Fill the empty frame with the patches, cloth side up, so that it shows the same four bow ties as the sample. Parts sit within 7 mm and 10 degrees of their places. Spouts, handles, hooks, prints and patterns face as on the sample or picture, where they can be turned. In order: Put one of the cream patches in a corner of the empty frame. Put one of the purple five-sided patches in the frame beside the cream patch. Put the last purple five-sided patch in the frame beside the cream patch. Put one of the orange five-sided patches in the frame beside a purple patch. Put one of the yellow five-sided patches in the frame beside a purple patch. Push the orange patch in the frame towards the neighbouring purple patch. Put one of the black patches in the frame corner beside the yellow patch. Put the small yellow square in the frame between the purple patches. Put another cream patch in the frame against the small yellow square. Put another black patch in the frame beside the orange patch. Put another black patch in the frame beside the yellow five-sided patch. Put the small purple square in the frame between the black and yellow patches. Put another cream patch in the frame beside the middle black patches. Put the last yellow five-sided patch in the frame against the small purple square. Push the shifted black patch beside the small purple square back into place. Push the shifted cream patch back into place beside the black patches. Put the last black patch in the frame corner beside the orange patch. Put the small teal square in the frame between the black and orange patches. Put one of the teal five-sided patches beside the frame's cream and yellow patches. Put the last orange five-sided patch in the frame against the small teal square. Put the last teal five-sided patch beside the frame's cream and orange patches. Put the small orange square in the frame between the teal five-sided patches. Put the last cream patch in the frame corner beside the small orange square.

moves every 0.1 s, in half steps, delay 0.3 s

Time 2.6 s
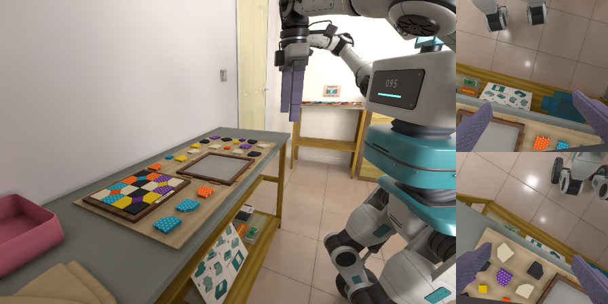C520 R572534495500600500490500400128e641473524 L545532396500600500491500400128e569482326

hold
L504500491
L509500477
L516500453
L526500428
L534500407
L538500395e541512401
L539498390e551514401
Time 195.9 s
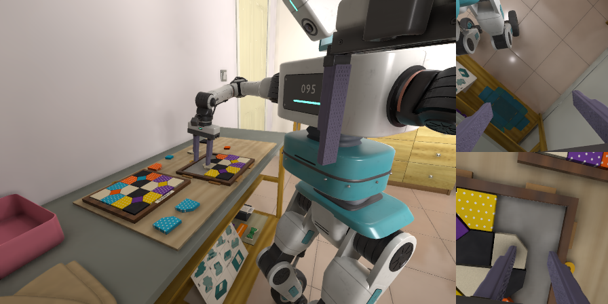C520 R472591458487599507412485545050e518518518 L541532297500600500538500407128e598498261

R523486489495500489500
R516492492
hold
hold
R500500500
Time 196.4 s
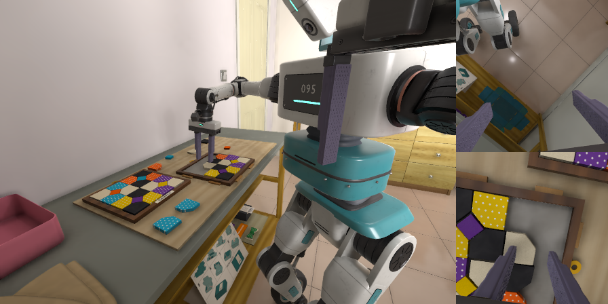C520 R476588456493600503411492546050e519517518 L541532297500600500538500407128e598498261

R500498503500500500495
R500494514498500499500
R496488529500500497500
R492486556498500496500
R490486576496500495500
R489488595497500493500
R487490601497500493500e548520512
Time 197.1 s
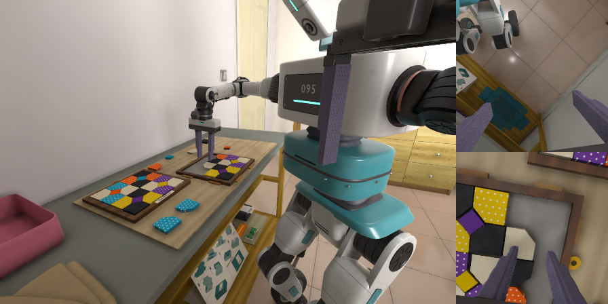C520 R475586460494600503411494545045e524519520 L541532297500600500538500407128e598498261

R488492604497500493500e545522510
R488494607497500493500e533516506
R488496607500500493500e518508503
R489498605500500493500e509502501
R485500604497500493500e504500501
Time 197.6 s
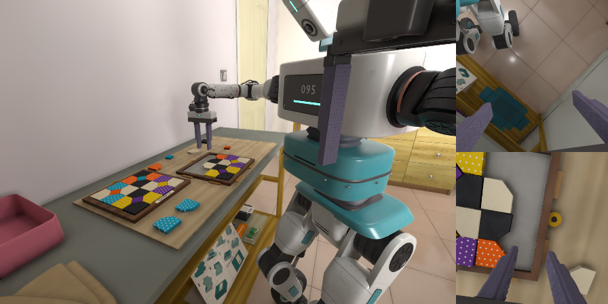C520 R471583490501600498411502546045e538524524 L541532297500600500538500407128e598498261

R486504606497500493500e491498499
R486506606499500494500
R486506606499498494500
R486510606500498493500
R485512604500500493500
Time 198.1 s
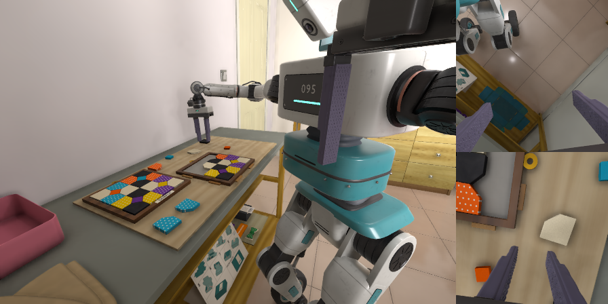C520 R469583516508600495411509546045e538524524 L541532297500600500538500407128e598498261

R485514597499500494500
R486514586501500496500
R489516564502500497500
R493514541502498497500
R495508521
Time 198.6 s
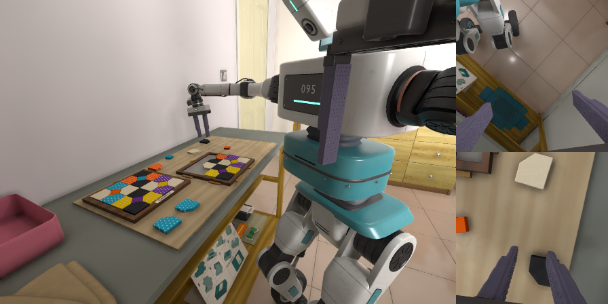C520 R466586544514599491412516545045e524519520 L541532297500600500538500407128e598498261

R495504507
hold
hold
R500508500502504501500
R501516498502506501500
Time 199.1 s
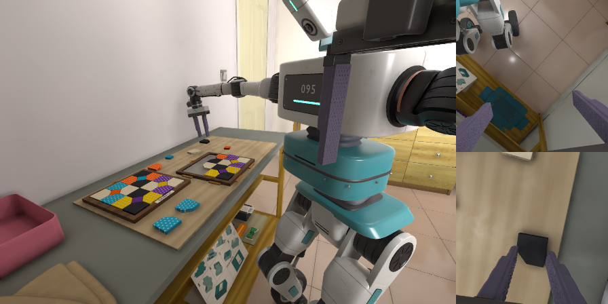C520 R464589551516598492412518544045e517518517 L541532297500600500538500407128e598498261

R501524498
R498528499500502500500
R497526500
R499520502
R502512501
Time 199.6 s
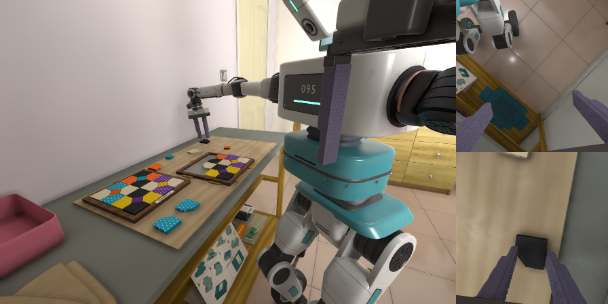C520 R464593551515599492413517547045e518518518 L541532297500600500538500407128e598498261

R500510500502500501468
hold
hold
hold
hold
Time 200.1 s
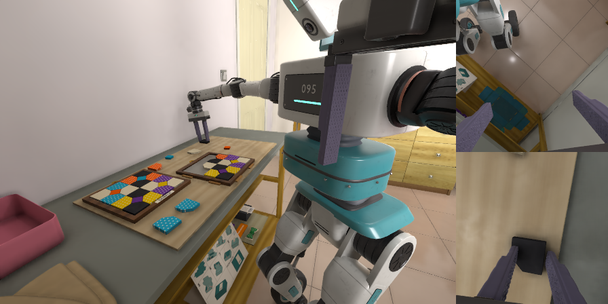C520 R464595551515599493413517547045e517518517 L541532297500600500538500407128e598498261

hold
R493512503500500503493
R493502503
R494488501500500503500
R499462487500508500500
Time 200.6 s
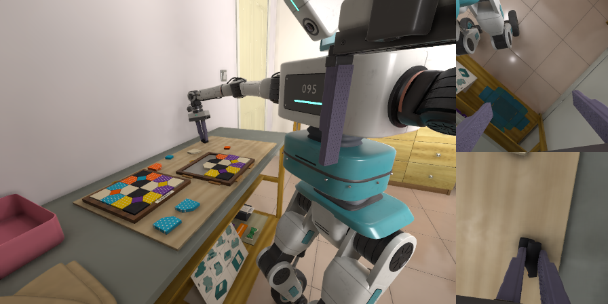C520 R465595551516598492414518548020e517518517 L541533297500600500538500407128e598498261

R506442470498520499500
R511448446498534496500
R516464426496548495500e547514516
R519480408493558495500e552524517
R522494400492562494500
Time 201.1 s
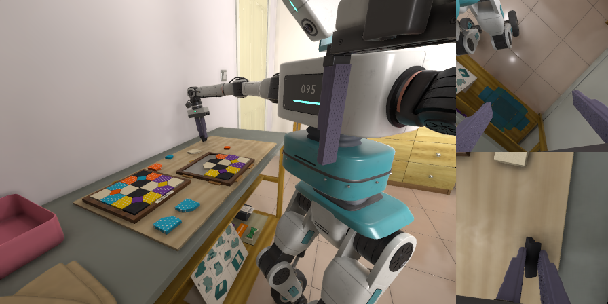C520 R465586546514598490419517556019e524518520 L541532297500600500538500408128e598498261

R520502396489564495500
R521502395488566496500
R521500395490568497500e561532507
R521500395490568497500
R521502395488566499500
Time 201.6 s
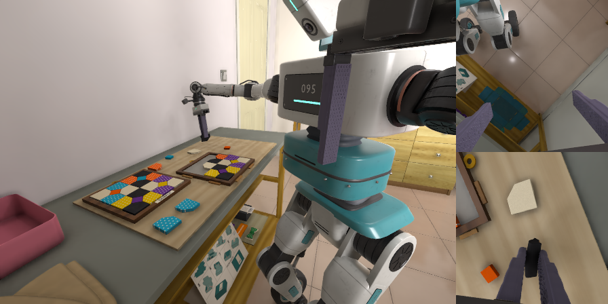C520 R470583521509597478462524589019e539524524 L541532297500600500538500407128e598498261

R521502397487564501500e560526498
R519502403489560502500e557524496
R515502413492554501500e545520495
R511508436492540501500
R507512459494526501500
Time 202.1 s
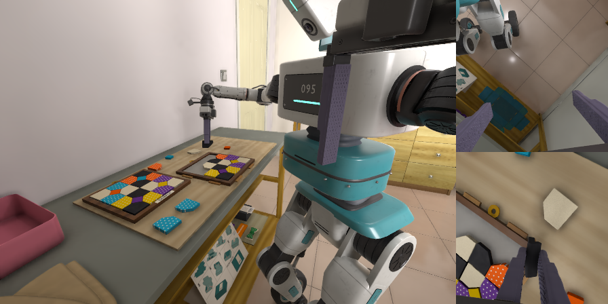C520 R476583491490595469525532591019e555532524 L541532297500600500538500408128e598498261

R504508481496514499500
R502502494
hold
hold
R498490496
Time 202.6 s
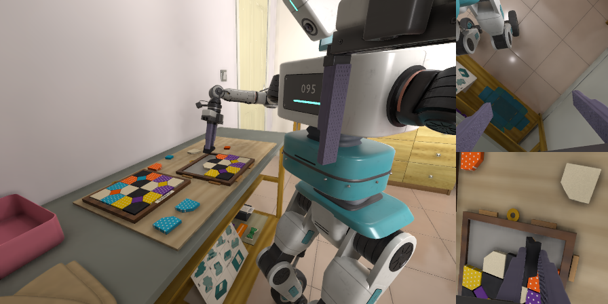C520 R478584481483593469544536582019e560534523 L541532297500600500538500407128e598498261

R495480489
R491484479500498500500
R489496475
R491510479
R493524485e493504500
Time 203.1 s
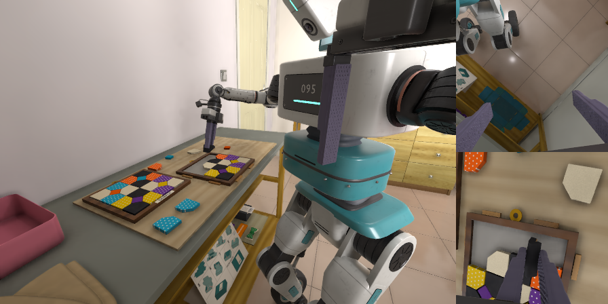C520 R477582479483593468544536582019e558533524 L541532297500600500538500407128e598498261

R497540493e497506498
R500550500503500500500e498500499
R504538508515500493500e479488502
R505518513526500487500
R500508507532500483500
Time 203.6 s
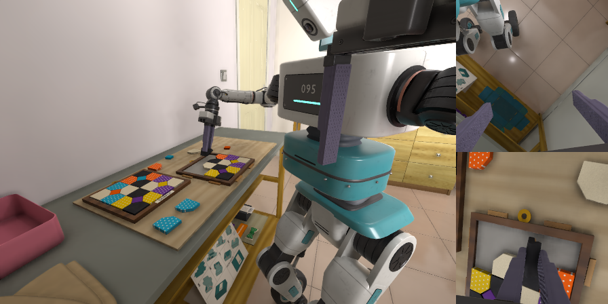C520 R475588475484593468544536583019e556532524 L541532297500600500538500408128e598498261

R494510501532500483500
R493512500521500491500
hold
hold
R500498500500500500540
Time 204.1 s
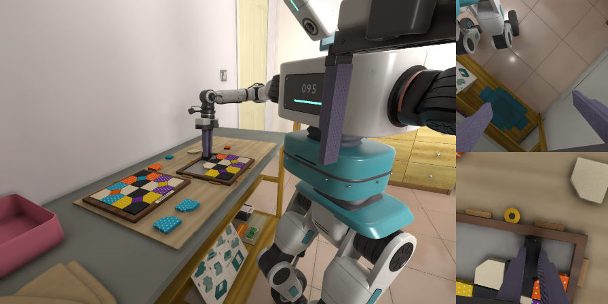C520 R475591476495599491546511588019e540525524 L541532297500600500538500407128e598498261

R500498500500500500540
R500500500500500500540
R500500500500500500536
hold
hold
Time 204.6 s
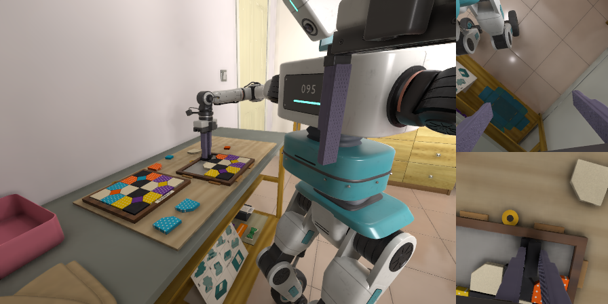C520 R475593476495600492546509588043e540525524 L541532297500600500538500407128e598498261

hold
hold
R502498501503500500500
R502488504509500494500
R504478505516500492500
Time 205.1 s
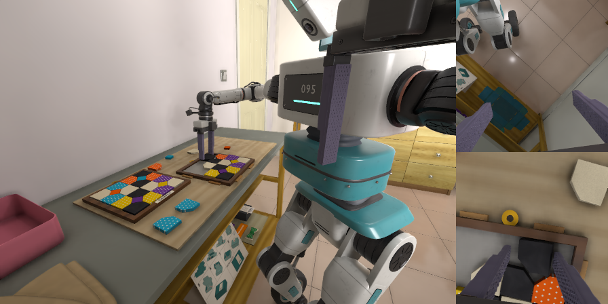C520 R475593476496600492546509588068e540525524 L541532297500600500538500407128e598498261

R502484504
R502496501504500498500
hold
R500500500
R498498496497500500500
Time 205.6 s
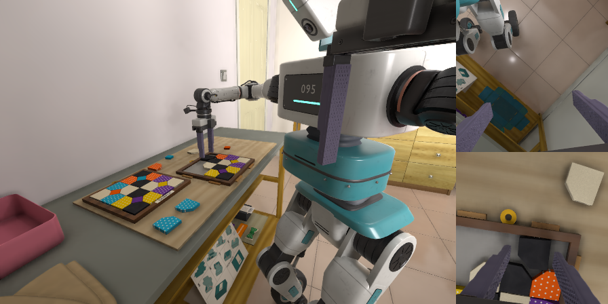C520 R475590477499600500546500589068e535523523 L541532297500600500538500407128e598498261

R487494476489500505500
R478494458481500509500
R478504458481500509500
R485514470485500507500
R492516484
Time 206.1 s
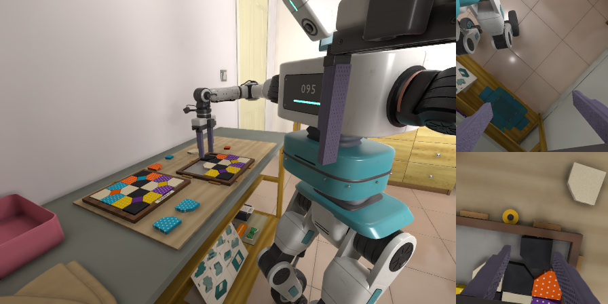C520 R474589473497600495547505588068e534523523 L541532297500600500538500407128e598498261

R498514496
R501508506
R505504511
R507504517500502500500
R511504523
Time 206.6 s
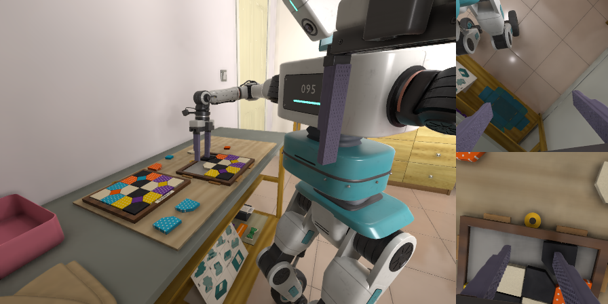C520 R471592468494599487546515588067e535523523 L541532297500600500538500407128e598498261

R511504523500502500500e527516504
R509504521500504500500
R509504519
R508504516
R506504512
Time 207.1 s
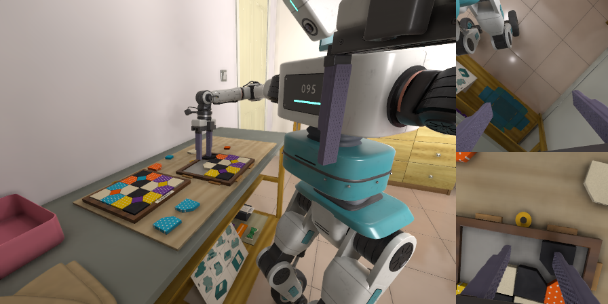C520 R473592472493599487547515587068e540525524 L541532297500600500538500407128e598498261

R504502508
R502500504
R500496503
R502490504501502498500
R504484508504502498500
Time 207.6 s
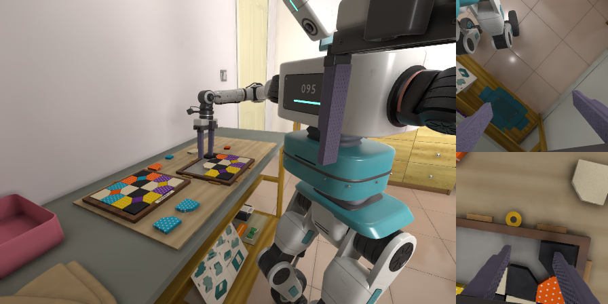C520 R474591475493599487548515586067e542526525 L541532297500600500538500407128e598498261

R508484516508500496500
R512488521511500495500
R508492513508500496500
R502498504
hold
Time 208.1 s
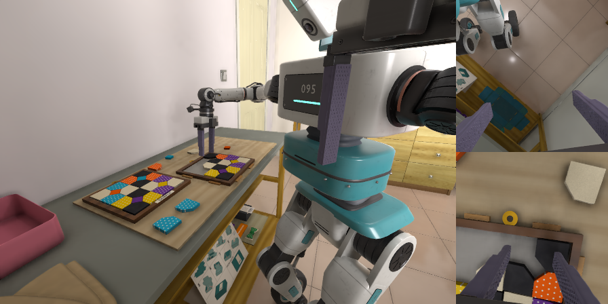C520 R476588478495599491549510587068e542525525 L541532297500600500538500408128e598498261

hold
R494500488495500504500
R487502476491500506500
R487510476491500506500
R490518483492500504500
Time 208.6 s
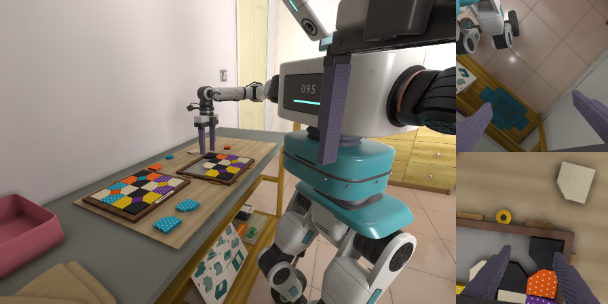C520 R476588479496600493549508587068e542525525 L541532297500600500538500407128e598498261

R496520492
R500514497
R502506501
R502502504
R503502507
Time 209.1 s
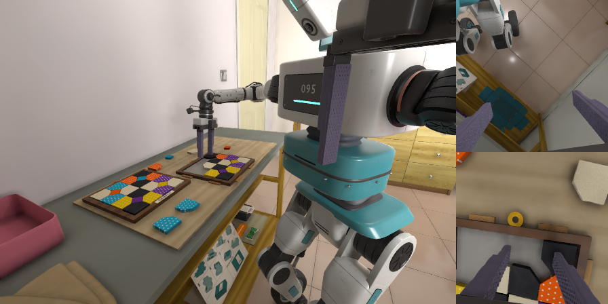C520 R474591474493599487549515586068e542525525 L541532297500600500538500407128e598498261

R503502507
R502500504
R502496501
R502490504501500498500
R504484508504500498500
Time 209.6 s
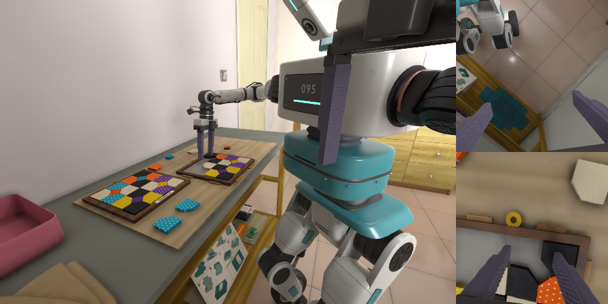C520 R474592475493599487549515586068e543525525 L541532297500600500538500407128e598498261

R508484516508498496500e494506498
R512486521511500495500
R507492515507500497500
hold
hold
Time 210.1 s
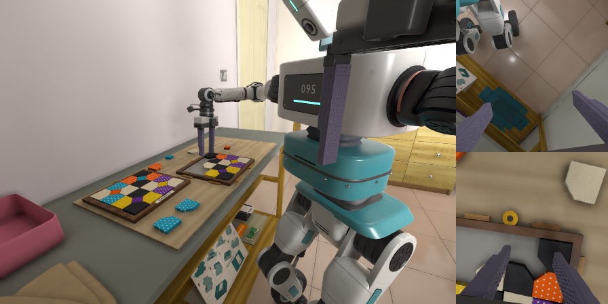C520 R476588478495599491549510587068e542526525 L541532297500600500538500408128e598498261

R500500500
R499498502501500498461
R486490502502498497500
R468484504505496496500
R445482508509494494500
R423484512515490493500
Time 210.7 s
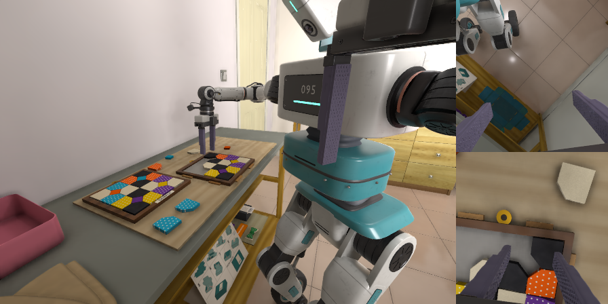C520 R476587479497600494549507587068e540525524 L541532297500600500538500407128e598498261

R404490515517488493500
R395496516520486492500
R392500517520486492500e394464439
R394506518522486493500e402464431
R401512518521486495500
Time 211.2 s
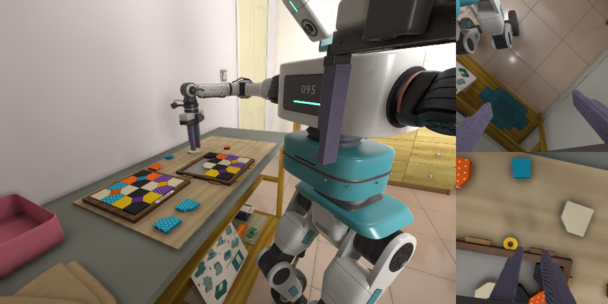C520 R456583482504600505541494591029e515516516 L541532297500600500538500407128e598498261

R411516515518488498500
R436522511513490499500
R460522508510494500500
R481514506
R493506503
